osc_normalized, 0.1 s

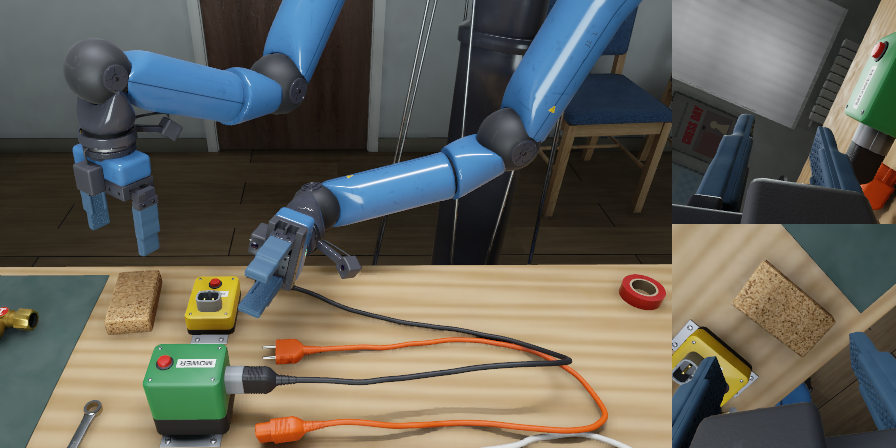R 626 -260 141, 10 -1 -100, 0 -100 1, 94. L 624 -20 152, 95 28 12, 17 -16 -97, 44. Camera 980 328 599, -68 -45 -58, -55 83 0

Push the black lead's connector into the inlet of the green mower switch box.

[0.000, 0.000, 0.000, 0.000, 0.000, 0.000, -1.00, -0.007, -0.008, 0.033, -0.012, -0.019, -0.007, 0.07]
